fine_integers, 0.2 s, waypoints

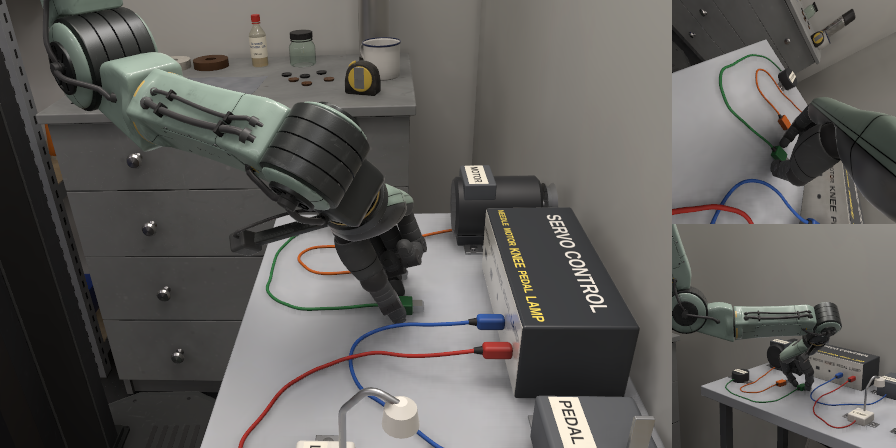R 473 -186 20, 35 -2 -94, 7 100 0, 13, tips 20 33 148, 21 79 150, 8 52 90, -14 48 80. Base. Camera 439 -766 430, -4 88 -48, 100 2 -5
47305,-18580,2002,1017,27823,-151,1349,1970,3304,14828,2074,7886,15025,815,5240,8976,-1380,4828,7967,0,0,0

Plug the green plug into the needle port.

47295,-18552,1977,1022,27828,-167,1114,1970,3504,14828,2075,7476,15024,811,5247,8994,-1384,4847,7903,5,0,1
